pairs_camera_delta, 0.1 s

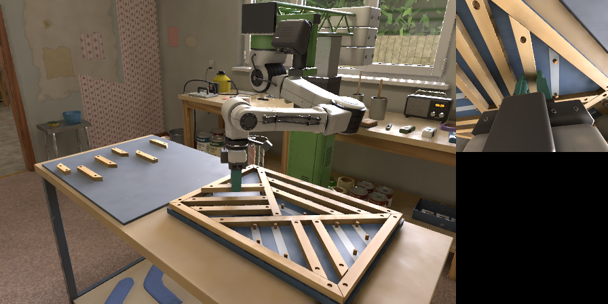R 24 101 928, 0 94 35, -5 -35 94, 21. Base. Camera 468, 0 -94 -35

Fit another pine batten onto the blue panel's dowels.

position x=+0 y=+6 z=+2 rotation rx=-0.1 ry=+0.0 rz=+0.0 grip=-21 | base forward=+0 left=+0 turn_left=+0.0
